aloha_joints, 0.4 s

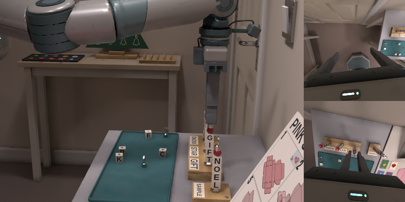R joints 83 51 -72 63 -100 99 -161, 701 -524 146, 0 0 -100, -15 -99 0, 24. L joints 109 7 -94 63 108 -97 57, 691 -4 314, 0 0 -100, 0 -100 0, 128. Torso joints 650. Camera 485 -1440 468, 8 95 -29, 100 -9 0
[1.905, 0.123, -1.639, 1.104, 1.878, -1.695, 0.991, 1.00, 1.453, 0.889, -1.259, 1.100, -1.738, 1.731, -2.802, 0.18, 0.650]

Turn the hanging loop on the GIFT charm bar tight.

[1.905, 0.123, -1.639, 1.104, 1.878, -1.695, 0.991, 1.00, 1.452, 0.893, -1.257, 1.105, -1.739, 1.725, -2.799, 0.00, 0.650]
